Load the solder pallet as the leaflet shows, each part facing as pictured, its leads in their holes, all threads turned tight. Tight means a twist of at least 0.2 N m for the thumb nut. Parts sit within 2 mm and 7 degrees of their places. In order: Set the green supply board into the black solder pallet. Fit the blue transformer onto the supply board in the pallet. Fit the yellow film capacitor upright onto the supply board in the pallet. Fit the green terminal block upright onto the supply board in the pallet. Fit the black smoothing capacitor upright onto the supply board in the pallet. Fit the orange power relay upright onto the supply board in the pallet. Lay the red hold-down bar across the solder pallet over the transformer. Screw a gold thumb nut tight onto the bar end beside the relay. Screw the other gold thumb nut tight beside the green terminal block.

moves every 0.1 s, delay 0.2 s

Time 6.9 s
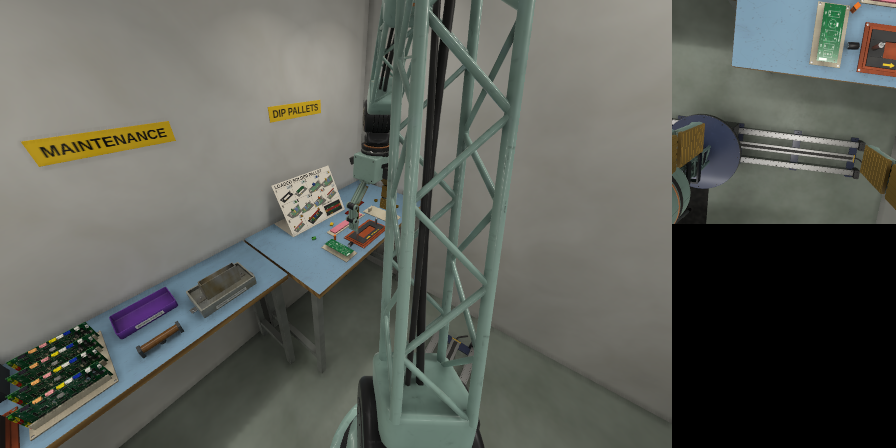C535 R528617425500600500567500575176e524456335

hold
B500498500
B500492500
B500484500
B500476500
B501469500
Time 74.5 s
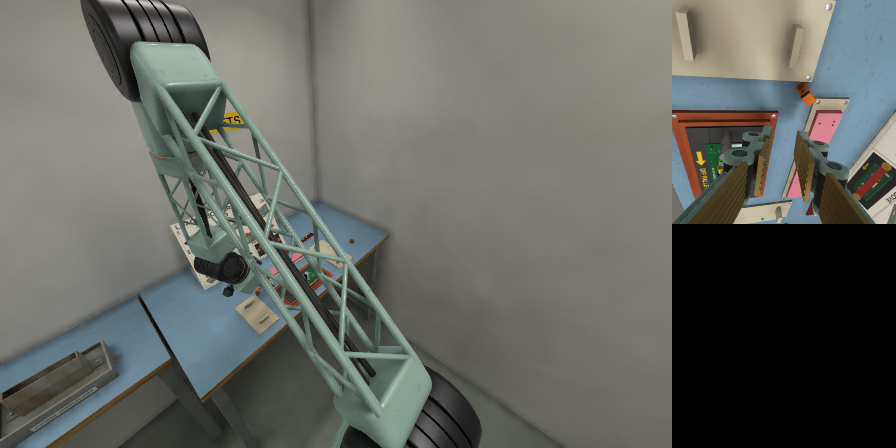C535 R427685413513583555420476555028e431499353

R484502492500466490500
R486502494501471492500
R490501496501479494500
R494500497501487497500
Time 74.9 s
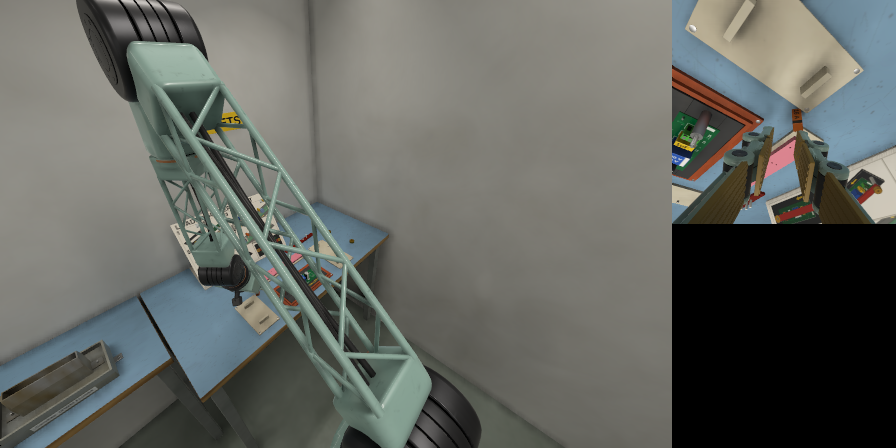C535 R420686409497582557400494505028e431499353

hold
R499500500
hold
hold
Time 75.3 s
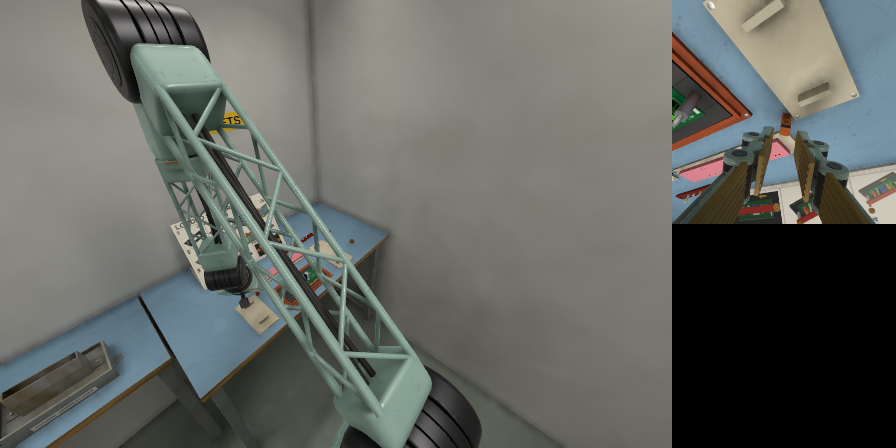C535 R417686408490582557401500483028e431499354

R500509501500502500496
R500517501500504501500
R499519501
R500514500
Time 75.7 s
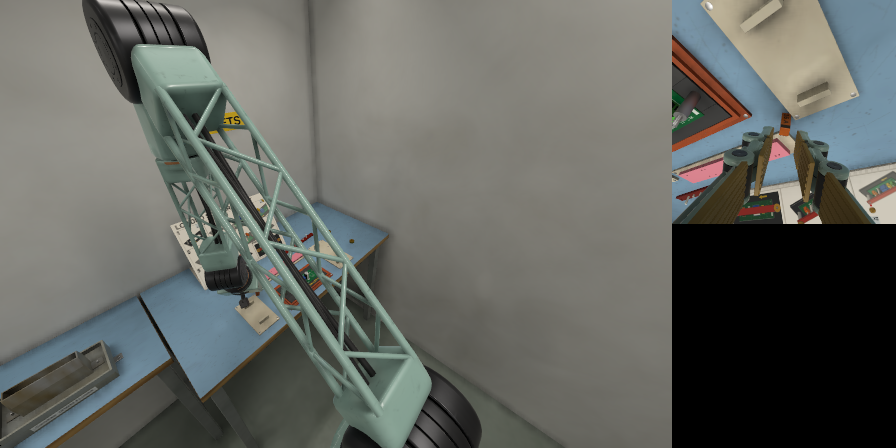C535 R416687408491582557401500484028e430500355

R500508500
hold
hold
hold
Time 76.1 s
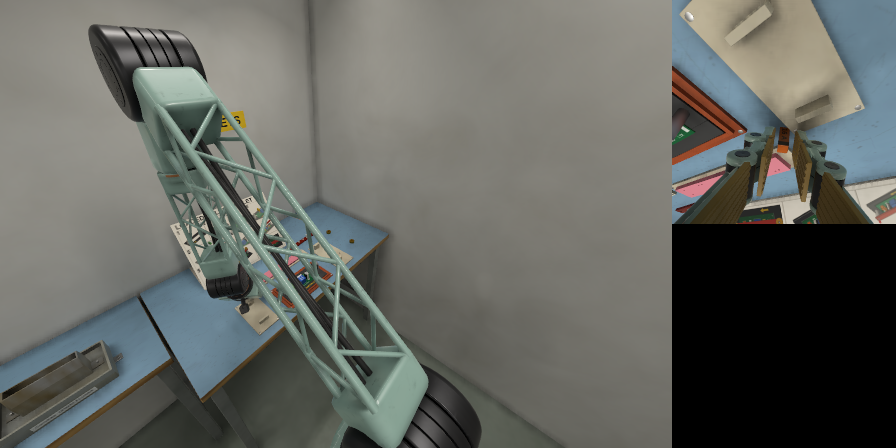C535 R416693408491582557401499487024e426506357

R500500500499500500486
hold
hold
hold
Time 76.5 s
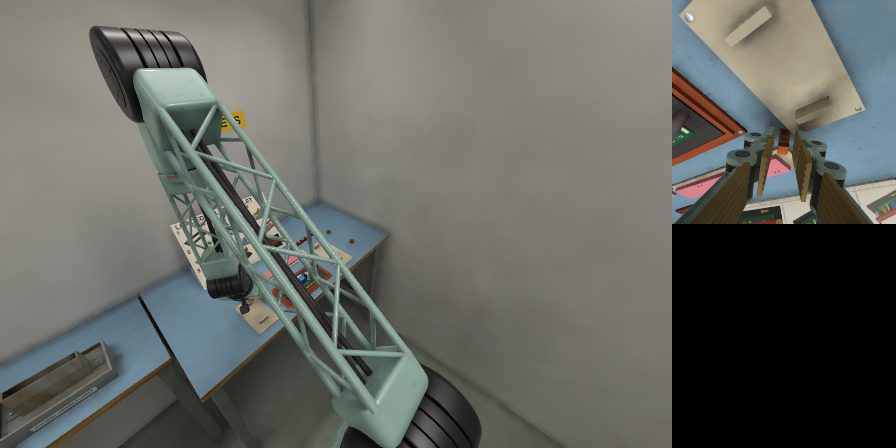C535 R416693408491582557401499487024e426506358

hold
R500500500500500500497
R500500500500500500497
R500500500500500500497
R500498500500500500497
R500490501500502500497
R499482501500505502497
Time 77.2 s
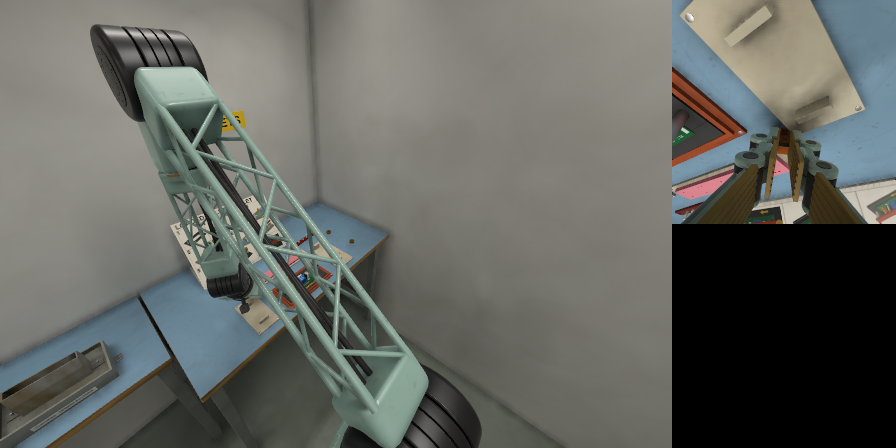C535 R416693408491582556401499487012e427506358

R495484502500516507497
R492492504499527513500
R490499505500535516500
R491501505501538517500
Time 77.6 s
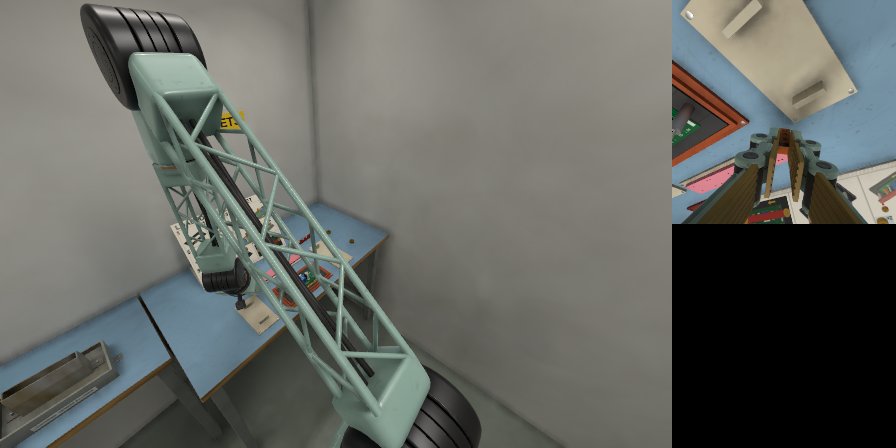C535 R415688408493582557400494497012e428501354

R489503504502538517500
R490503506503538518500
R490502505505537518500
R490501505507537518500
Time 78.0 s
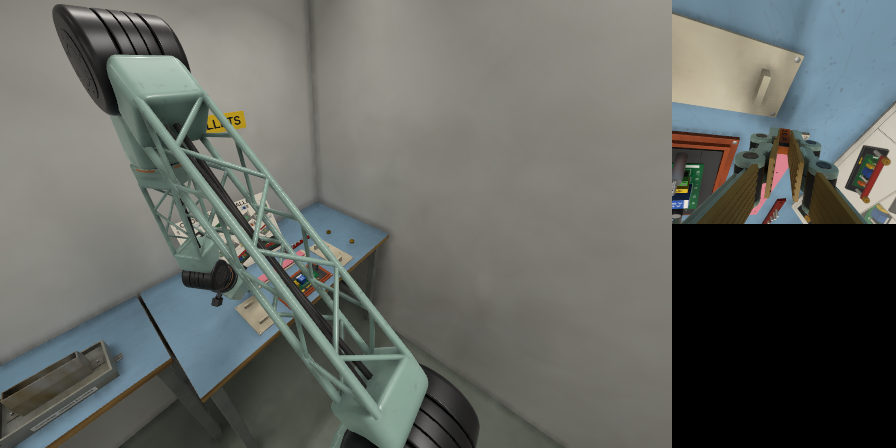C535 R411688411504581558418470548012e423503350

R489502505508536518500
R489502505509536518500
R490502506510536518500
R490502505511535519500
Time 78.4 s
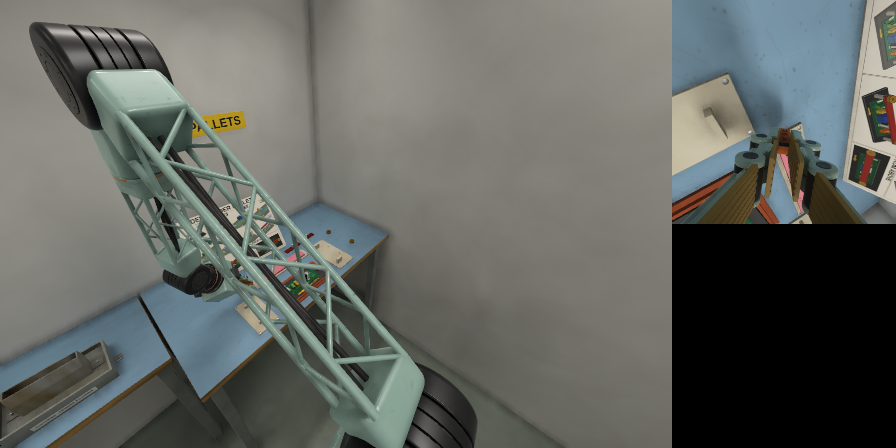C535 R407689413515579560466448578012e417507347

R490503506512535519500
R490502506513534519500
R489502505515533519500
R490502505516533519500
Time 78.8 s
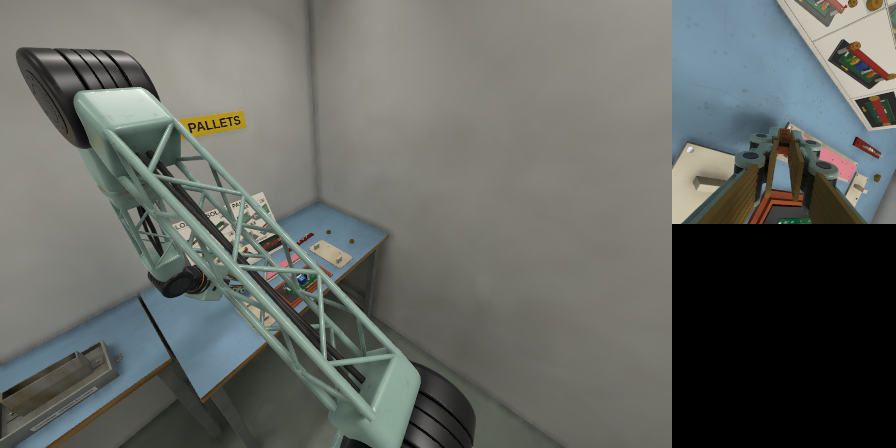C535 R403690415526575560526434571012e410513345

R489502505517533519500
R490502506518532519500
R489502505519531519500
R490502505520531519500
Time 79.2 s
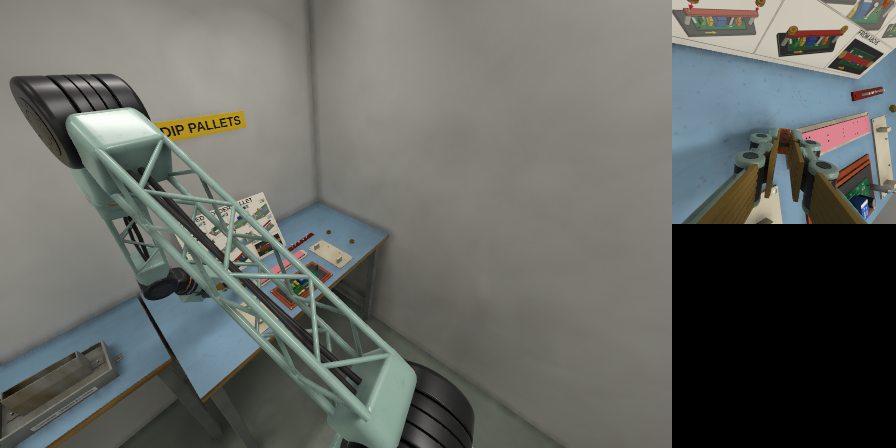C535 R398691418537571561572437530012e404521344

R490502506522530519500
R490502506522529519500
R490502505522527518500
R491502504521524516500
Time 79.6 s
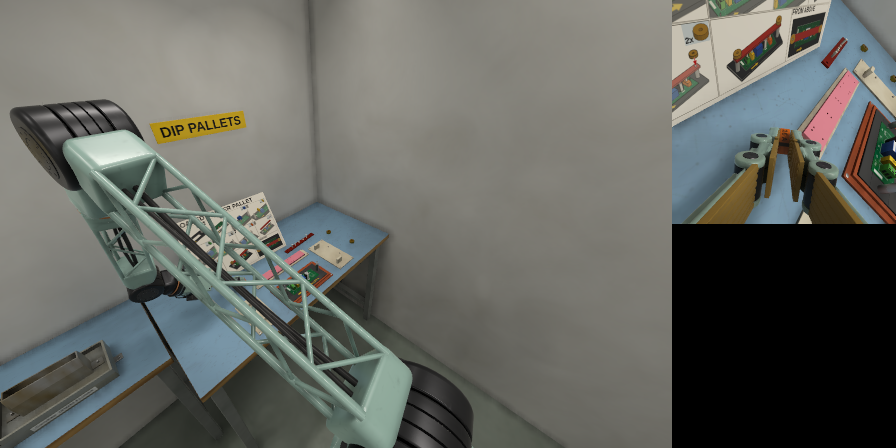C535 R394691420547564561588460475012e398530344

R493502503517518513500
R496502503512512509500
R498503502507505505500
R499506500
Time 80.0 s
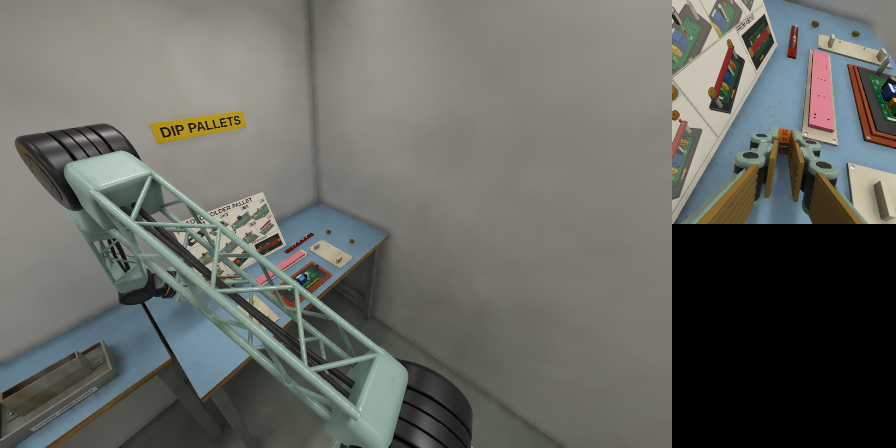C535 R390692422554559560577493437012e393538344

R500506499
R500506500
hold
hold
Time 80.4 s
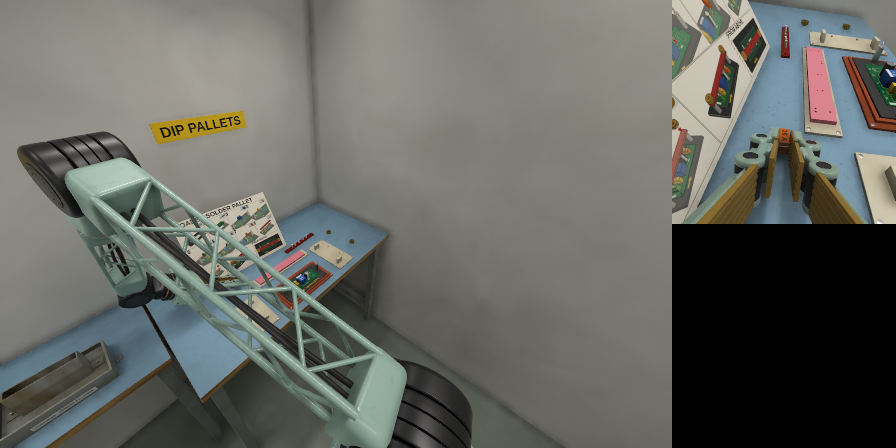C535 R390694422555557561574500433012e391541344

R500500500
hold
R500500500500500500527
hold
R500500500
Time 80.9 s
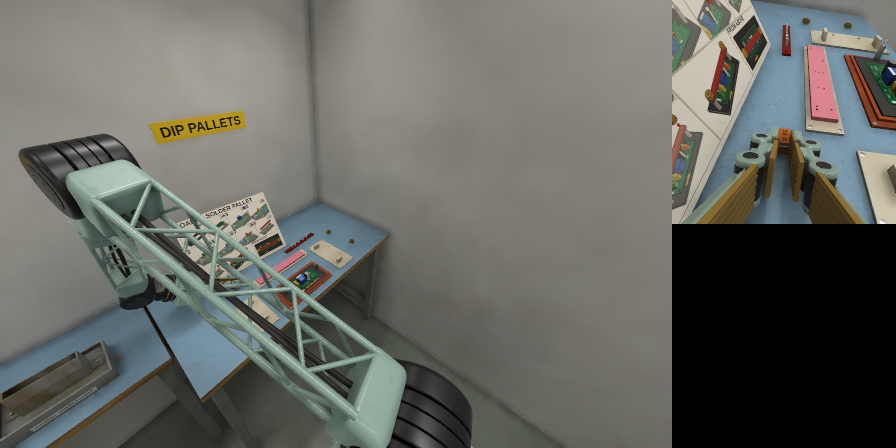C535 R390695422555557561575500433012e391542344

hold
hold
hold
R500498500
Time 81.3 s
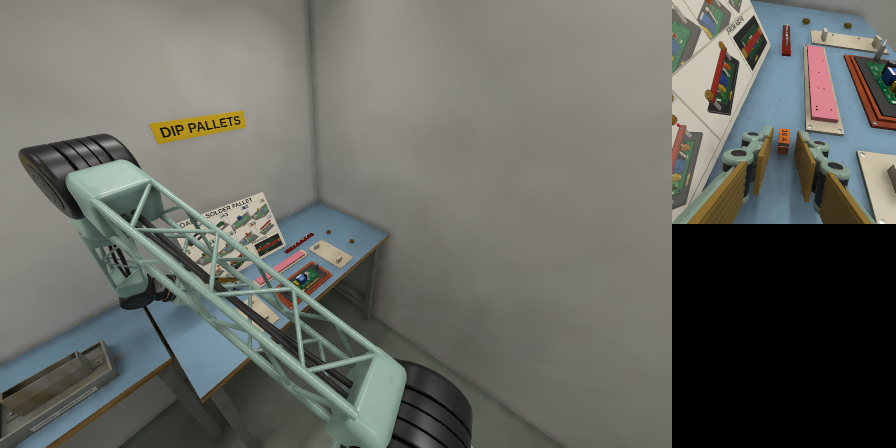C535 R390695422555557561575500433037e391542344

R500490500
R500481500498500500500
R501479501491496498500
R502483502483491496500
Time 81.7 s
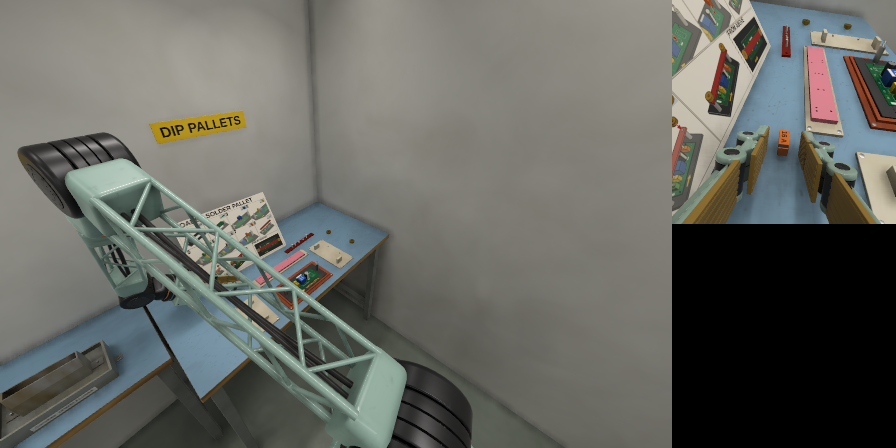C535 R390694422555557561575500433039e392541344

R502491503477487495500
R501497503475485495500
R501501503475484496500
R501501502475484497500
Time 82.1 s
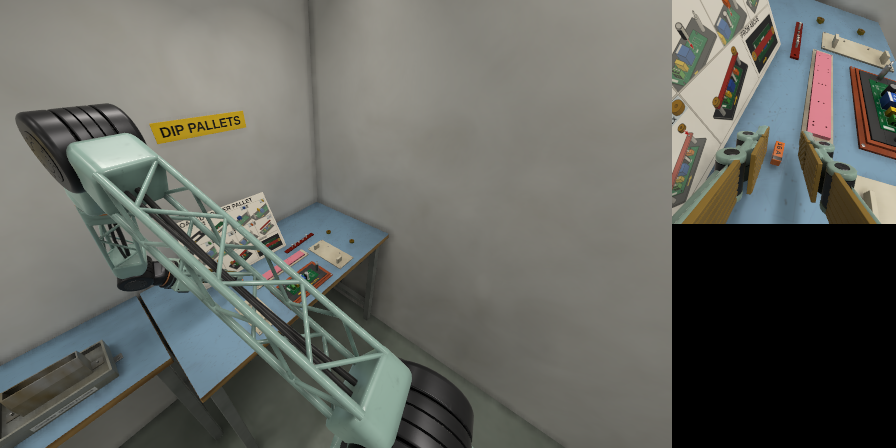C535 R390687423551567555582483445039e399529346

R502501503476483498500
R502502503477483500500
R502501503479483501500
R501500503480483501500
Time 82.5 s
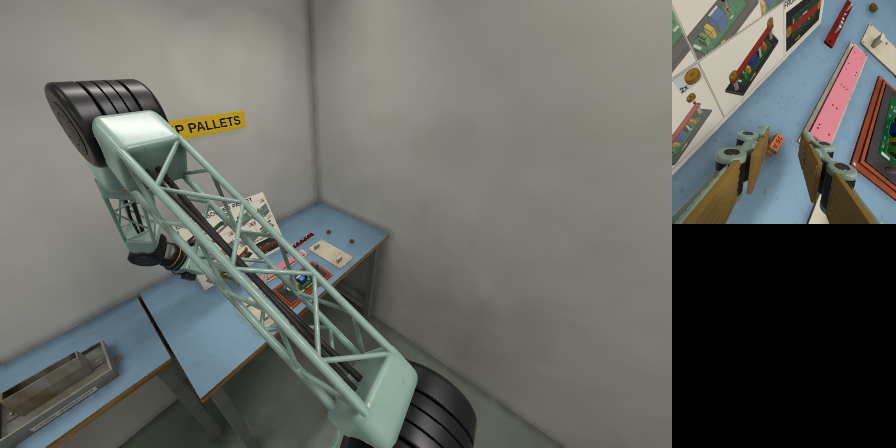C535 R391687424544581540590463476039e409521352

R501501502480483502500
R501502502481482503500
R502501503482482504500
R501500502482482505500
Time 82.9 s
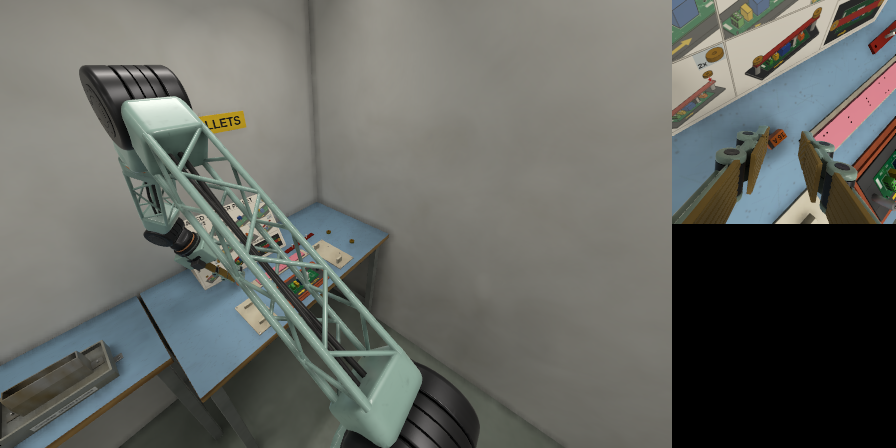C535 R391687425535591524592462512039e417517359

R502501503483482505500
R502501502484482506500
R502501502484482506500
R502500502485482507500
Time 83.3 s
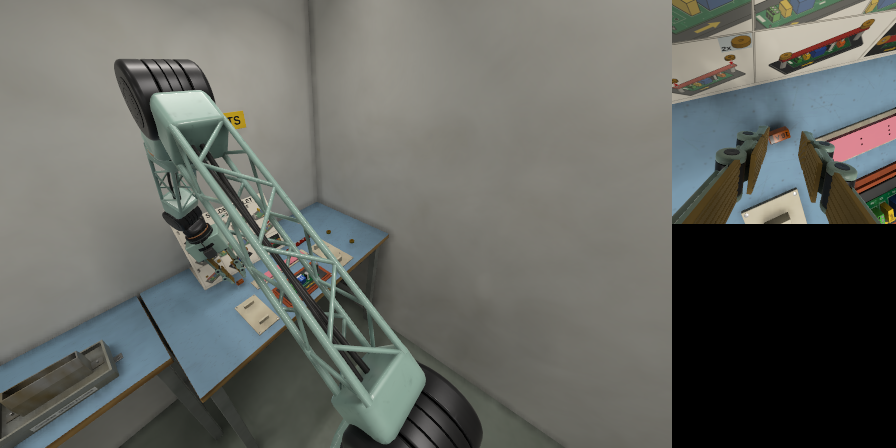C535 R392688426525596509586474545039e425515366

R501501502487484507500
R501501501490488506500
R500501501493492504500
R500500501496496502500
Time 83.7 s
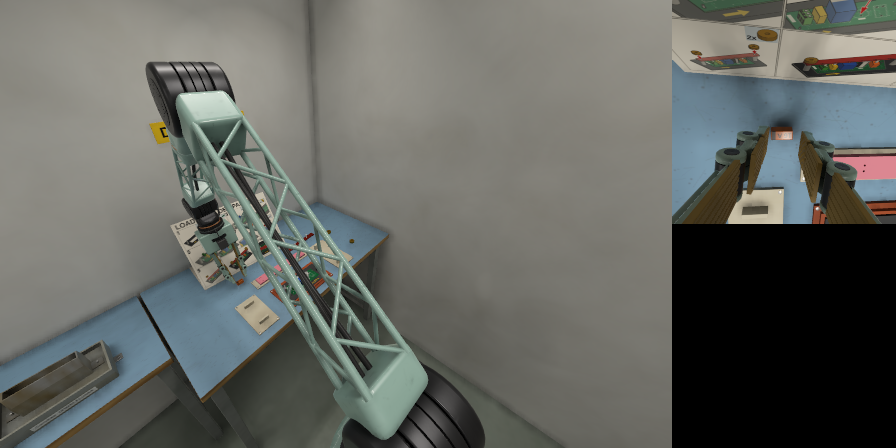C535 R392688426516599494572492569039e431516373

hold
R501501499
hold
hold
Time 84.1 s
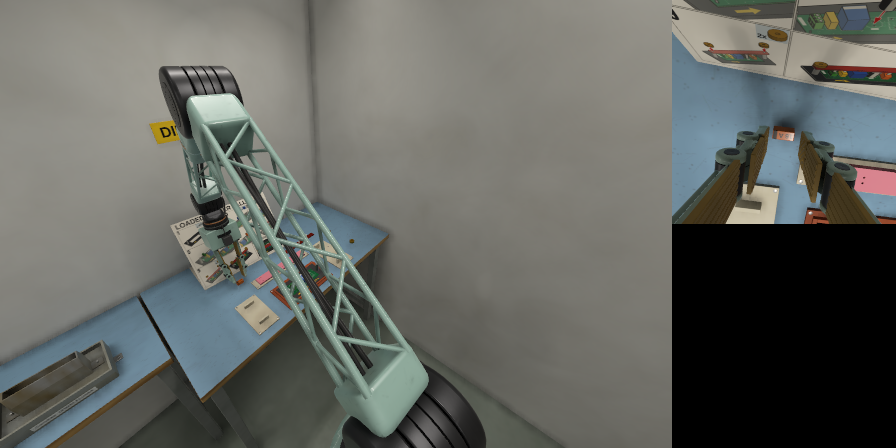C535 R392688427513598488567500575039e433518376

R499508500500499500500
R499515500500498500500
R500517500
R500512500
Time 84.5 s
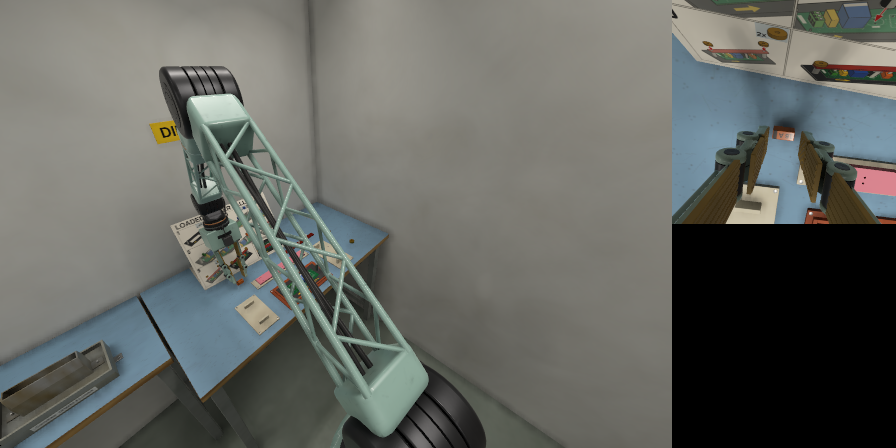C535 R392689427513598488566500575039e433518377

hold
hold
R500500500
hold
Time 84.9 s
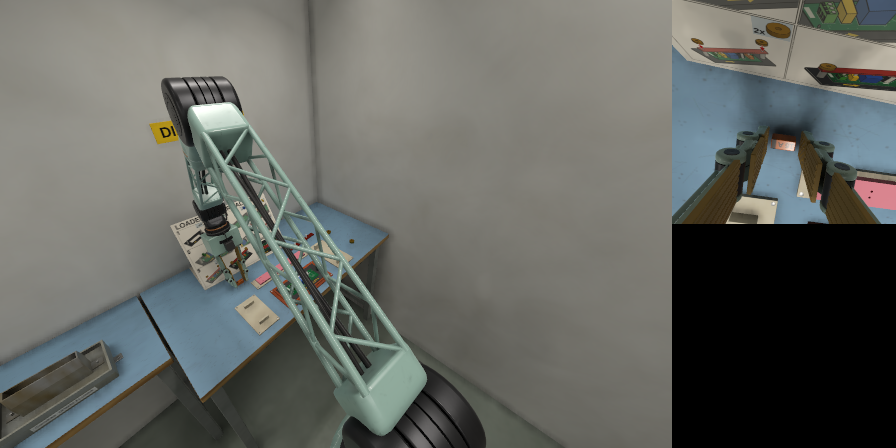C535 R392695427513598488565500576039e432522378

hold
hold
R500500500500500500486
hold
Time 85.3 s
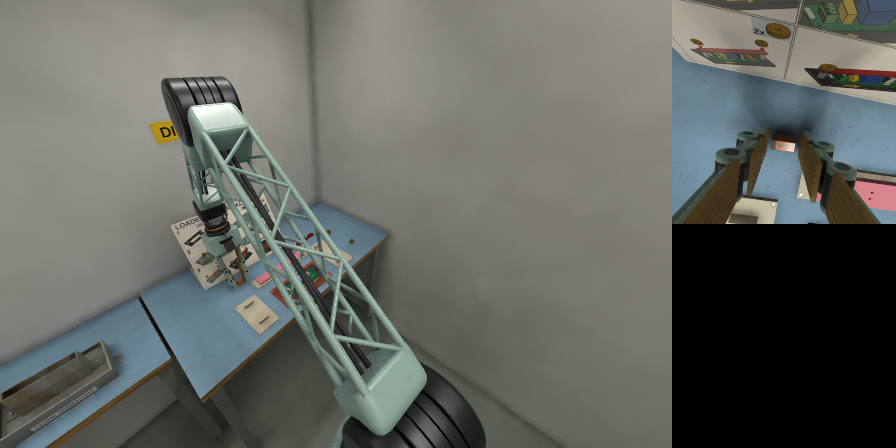C535 R392695427513598489565500576039e431522378

hold
hold
hold
hold
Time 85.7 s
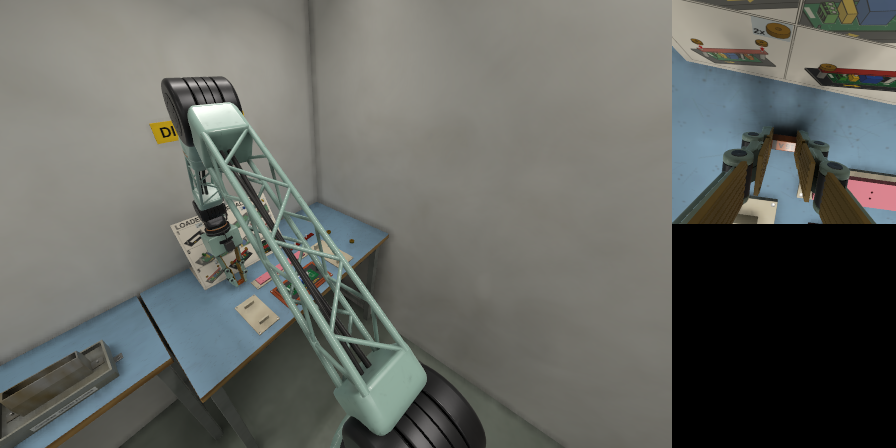C535 R392695427513598489565500576028e431522378

R501494500500500500496
R501485500
R509476501501505500500
R521471503501513500500
R534468505501519501500
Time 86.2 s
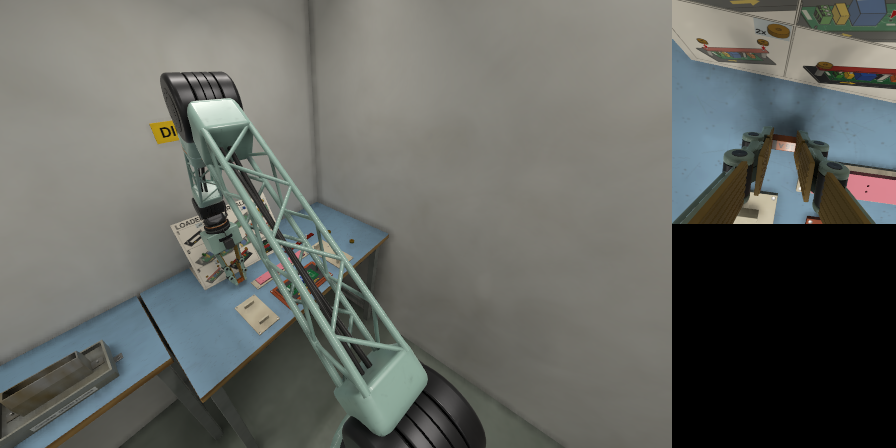C535 R393691427513599489566500575028e432520377

R542468506501524501500
R548473506501527501500
R550480507501529500500
R552487507500530500500
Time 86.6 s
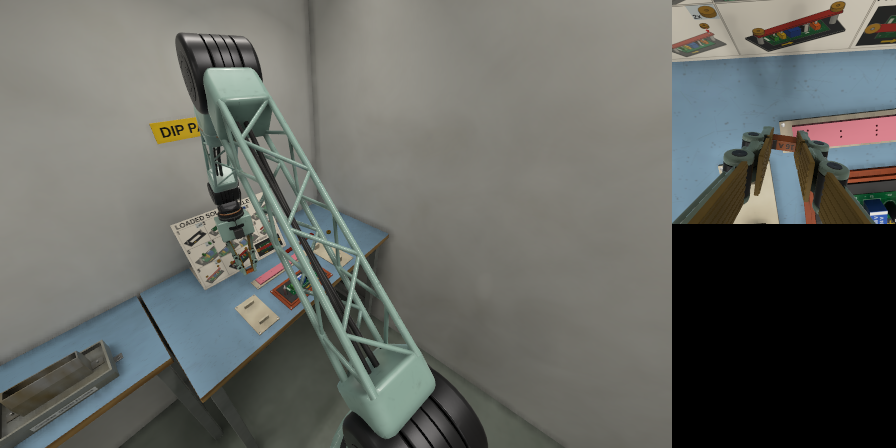C535 R408678429507599489586499552028e445506375

R552493507499530500500
R552497508499530500500
R552500507499530499500
R553501507499530499500
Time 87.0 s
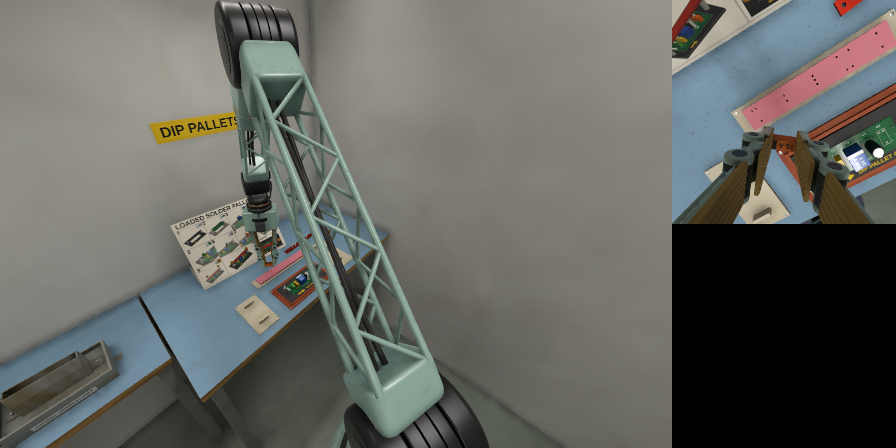C535 R430673432500599488600501509028e463496377

R553502507498530500500
R553505508498530500500
R552508507497530499500
R544517506497525499500
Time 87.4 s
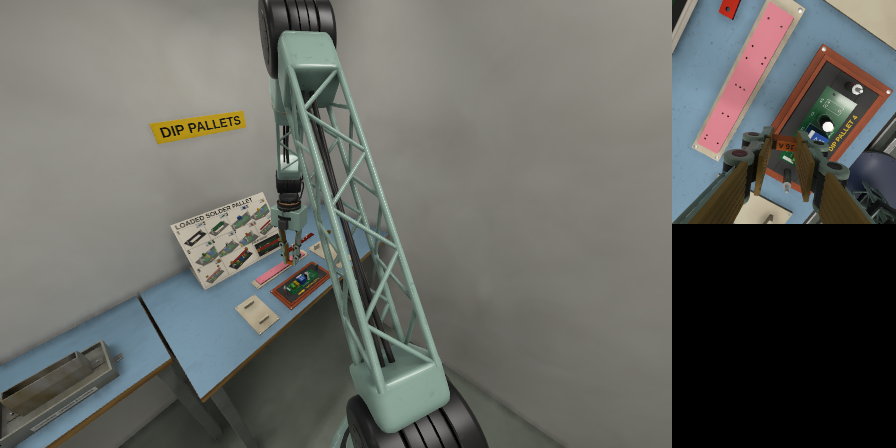C535 R453673435493599487593502464028e480493381

R531530504498517499500
R517536502499509499500
R506531501
R501519500501501499500
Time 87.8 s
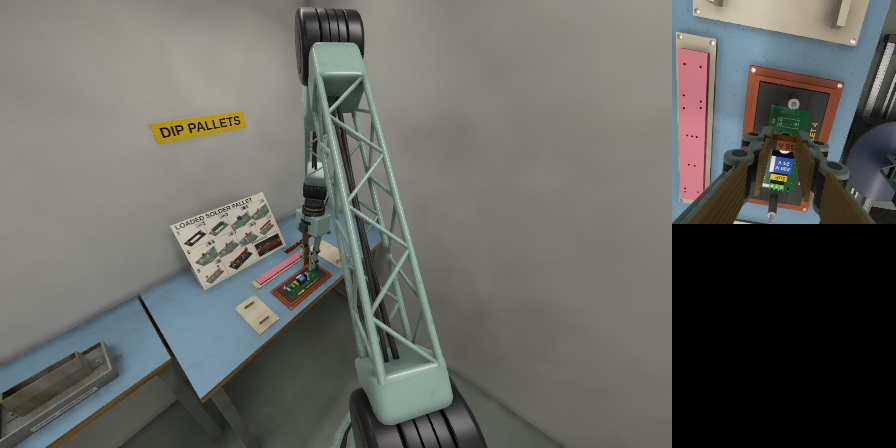C535 R469683437488598486577500436028e493496389

R499508500
hold
hold
hold
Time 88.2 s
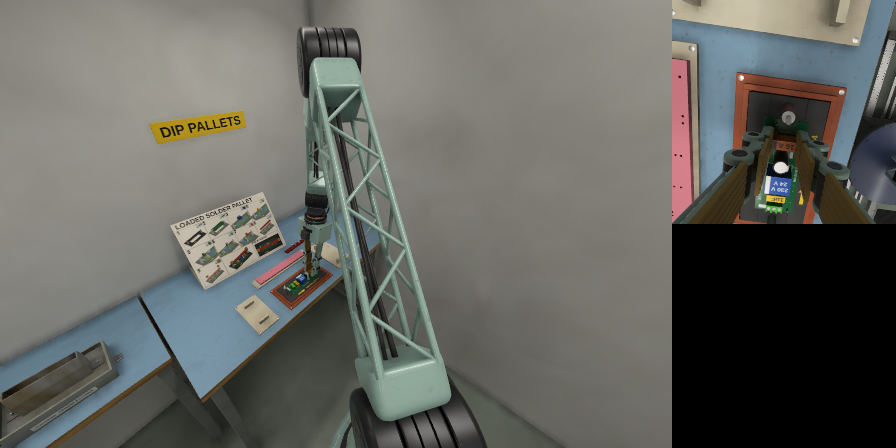C535 R470690437488598487575500434028e493502394

R500501500
R500503500500500499500
R500503500
R500502500
R500502500
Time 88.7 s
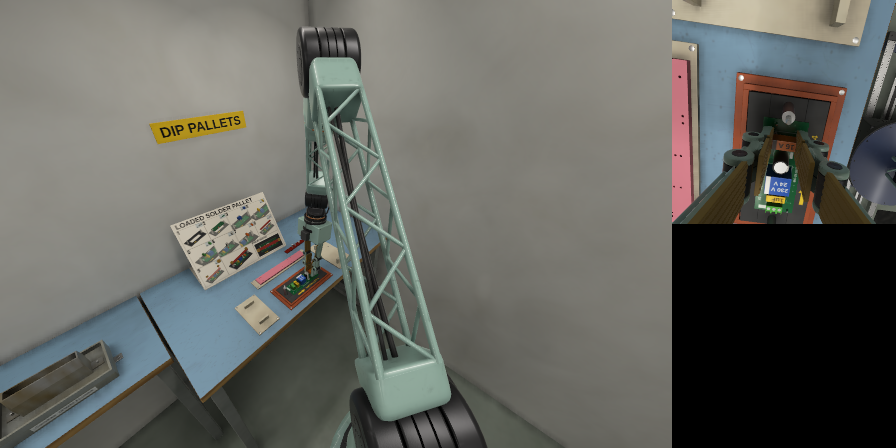C535 R470690437488598487575500434028e493503394

R500503501
R500503500
hold
hold
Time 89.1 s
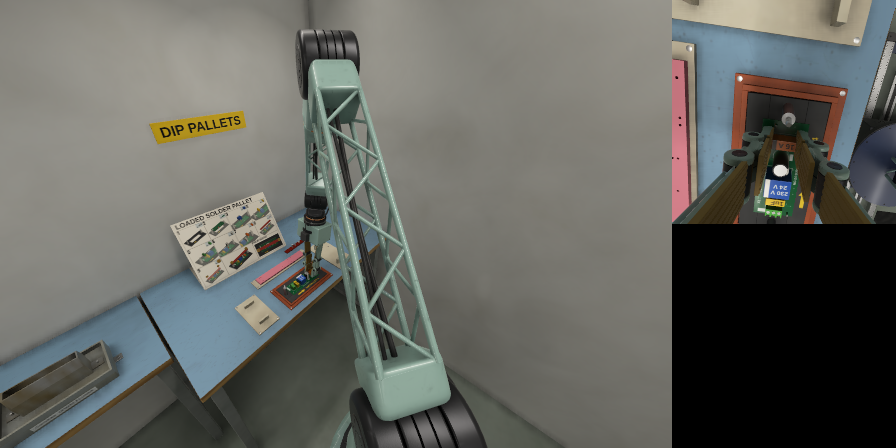C535 R470691437489599487575499434028e492503395

R500500500
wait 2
R500500500500500500510
R500500500500500500508
hold
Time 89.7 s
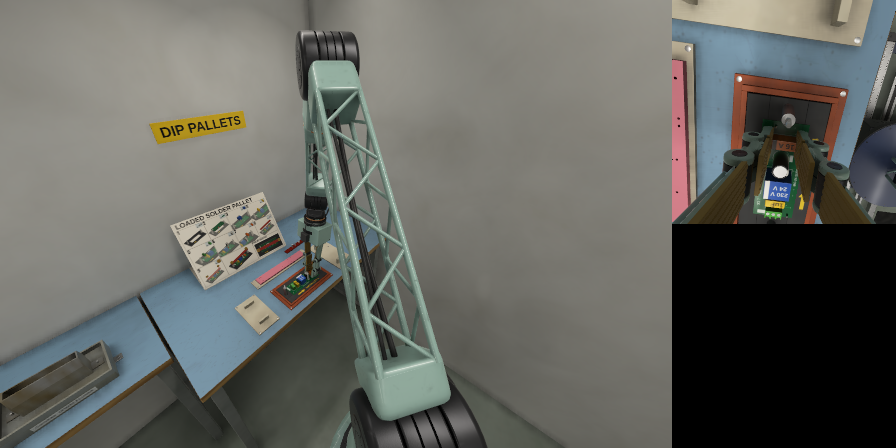C535 R470692437489599487575499434028e492504395

hold
hold
hold
R500498500
R500489500
